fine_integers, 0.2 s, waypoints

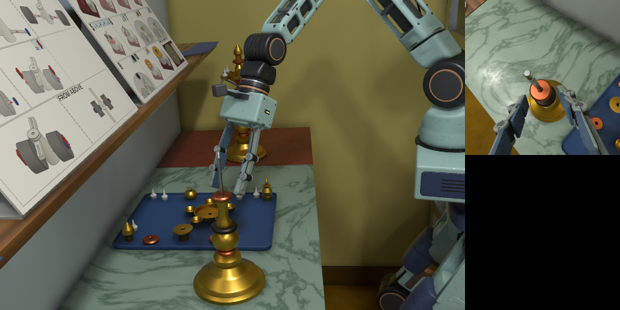R 455 349 231, 18 47 -86, 94 -34 1, 54. Base. Camera 110 1185 630, 34 -87 -36, -94 -34 -7
45532,34882,23055,-22716,-15937,-6247,5446,0,0,0

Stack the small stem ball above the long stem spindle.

45367,30168,23555,-22801,-15843,-6252,5442,12,-37,1
